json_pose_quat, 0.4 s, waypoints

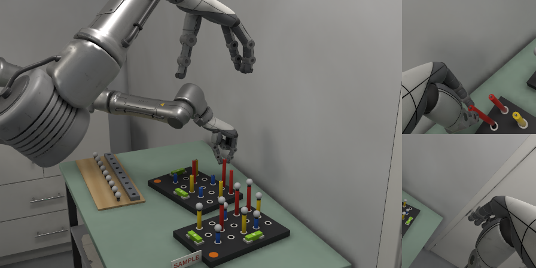R 538 -427 564, 0 0 -100, 100 0 0, 104, tips 9 -10 133, 25 112 135, 7 113 135, -11 113 131. L 827 99 122, 0 0 -100, -99 13 0, 1, tips 17 -39 134, 17 -62 136, 7 -48 69, -11 -46 61. Base. Camera 148 -1282 792, 37 86 -36, 92 -40 0
{"right": {"position": [0.538, -0.427, 0.564], "rotation": [0.001, -0.707, -0.707, 0.000], "gripper": 0.104, "thumb": [0.009, -0.010, 0.133], "index": [0.025, 0.112, 0.135], "middle": [0.007, 0.113, 0.135], "ring": [-0.011, 0.113, 0.131]}, "left": {"position": [0.827, 0.099, 0.122], "rotation": [0.002, -0.661, 0.750, -0.001], "gripper": 0.001, "thumb": [0.017, -0.039, 0.134], "index": [0.017, -0.062, 0.136], "middle": [0.007, -0.048, 0.069], "ring": [-0.011, -0.046, 0.061]}, "base": [0.000, 0.000, 0.000]}

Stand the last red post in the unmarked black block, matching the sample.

{"right": {"position": [0.539, -0.427, 0.564]}, "left": {"position": [0.825, 0.102, 0.118], "gripper": 0.000, "thumb": [0.017, -0.045, 0.132], "index": [0.018, -0.055, 0.133], "middle": [0.007, -0.048, 0.070], "ring": [-0.011, -0.045, 0.062]}}
